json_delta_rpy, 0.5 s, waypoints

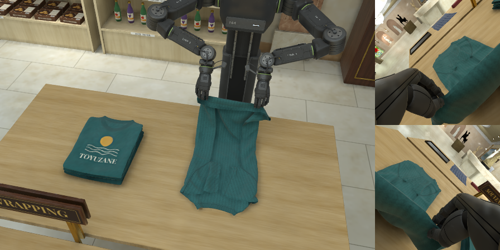R 515 -128 1009, 1 0 -100, 100 1 1, 2, tips 12 26 104, 18 41 105, 3 41 107, -11 39 103, -24 40 92. L 511 106 1007, 0 0 -100, -100 -2 0, 0, tips 13 -38 101, 18 -48 106, 4 -46 105, -10 -40 102, -24 -42 92. Base. Camera 1723 15 2055, -69 -13 -71, -20 98 1

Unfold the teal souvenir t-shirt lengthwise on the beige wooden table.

{"right": {"position": {"x": -24.1, "y": 1.7, "z": -31.8}, "rotation": {"roll": 0.1, "pitch": -0.7, "yaw": 0.5}, "grip": 0.00, "thumb": {"thumb_x": 5.0, "thumb_y": 35.0, "thumb_z": -17.3}, "index": {"index_x": -3.6, "index_y": -21.6, "index_z": -11.2}, "middle": {"middle_x": 2.0, "middle_y": -12.5, "middle_z": -7.2}, "ring": {"ring_x": 0.2, "ring_y": -0.8, "ring_z": -0.4}, "little": {"little_x": 0.1, "little_y": 0.0, "little_z": 0.0}}, "left": {"position": {"x": -25.6, "y": 1.6, "z": -32.0}, "rotation": {"roll": 0.2, "pitch": -0.7, "yaw": 0.5}, "thumb": {"thumb_x": 4.8, "thumb_y": -24.6, "thumb_z": -14.8}, "index": {"index_x": -1.0, "index_y": 20.5, "index_z": -10.1}, "middle": {"middle_x": 0.3, "middle_y": 8.9, "middle_z": -4.5}, "ring": {"ring_x": 0.0, "ring_y": -0.6, "ring_z": -0.1}, "little": {"little_x": 0.2, "little_y": -0.9, "little_z": 0.0}}, "base": {"forward": 0.2, "left": 0.0, "turn_left": 0.0}}
